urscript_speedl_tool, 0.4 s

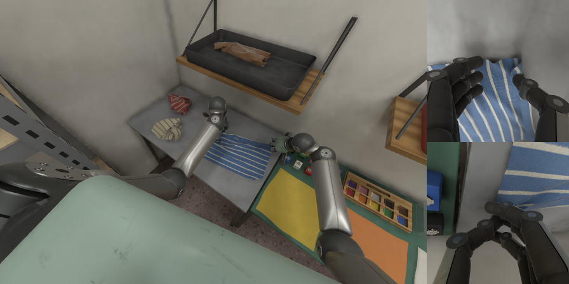R 325 679 453, -5 86 51, -97 -16 17, 0, tips 0 -3 143, 23 -7 142, 0 9 149, -23 -9 142. L 35 665 528, 8 99 15, 65 -17 74, 41, tips 0 30 145, 23 -28 147, 0 -28 147, -23 -28 147. Base. Head 23 54. Camera 719, 0 82 58, 100 0 0

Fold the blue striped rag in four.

speedl(in_tool([0.000, 0.002, 0.001, 0.00, 0.00, 0.00]), a=5) # right
rq_move(255) # right
set_thumb([0.000, 0.000, 0.000]) # right
set_index([0.000, 0.000, 0.000]) # right
set_middle([0.000, 0.000, 0.000]) # right
set_ring([0.000, 0.000, 0.000]) # right
speedl(in_tool([-0.001, -0.001, 0.002, 0.00, 0.00, 0.00]), a=5) # left
rq_move(173) # left
set_thumb([0.000, 0.000, 0.000]) # left
set_index([0.000, 0.000, 0.000]) # left
set_middle([0.000, 0.000, 0.000]) # left
set_ring([0.000, 0.000, 0.000]) # left
set_base([0.000, 0.000, 0.000])
set_head([0.00, 0.00])
